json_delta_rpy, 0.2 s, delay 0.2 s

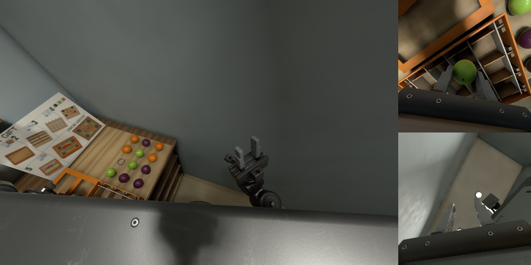R 286 -109 482, 18 30 94, -56 82 -15, 40. L 137 513 120, 0 1 -100, 50 -87 -1, 47. Base. Camera 121 4 781, 56 3 -83, 5 -100 0

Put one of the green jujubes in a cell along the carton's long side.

{"left": {"position": {"x": 0.0, "y": 0.1, "z": -18.4}, "rotation": {"roll": -0.5, "pitch": 0.0, "yaw": -0.5}, "grip": 0.38}}
